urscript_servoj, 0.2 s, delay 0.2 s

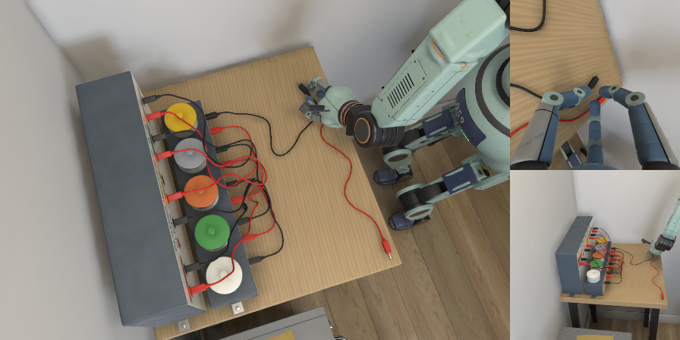R joints -10 28 123 98 -52 35, 428 -108 51, 24 -73 -64, -73 -57 38, 16, tips 0 -16 147, 13 8 146, -14 8 146. Torso joints 229. Camera 668 385 1026, -6 -33 -94, -97 22 -2
servoj([-0.1832, 0.4905, 2.1434, 1.7112, -0.9081, 0.6094])
rq_move(227)
set_thumb([0.000, -0.016, 0.147])
set_index([0.013, 0.008, 0.146])
set_middle([-0.014, 0.008, 0.146])
set_torso([0.229])

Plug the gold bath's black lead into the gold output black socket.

servoj([-0.1481, 0.5090, 2.1206, 1.7156, -0.8932, 0.5940])
set_index([0.014, 0.008, 0.146])
set_middle([-0.014, 0.008, 0.147])
